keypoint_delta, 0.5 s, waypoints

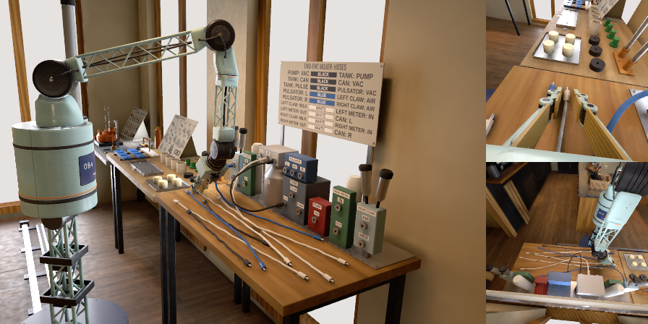R -207 610 1920, -38 71 59, 84 0 54, 28. Base. Camera 639, 1 24 97, 100 -2 0

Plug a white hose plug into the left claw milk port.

R500500500524500515477500485 B500500500
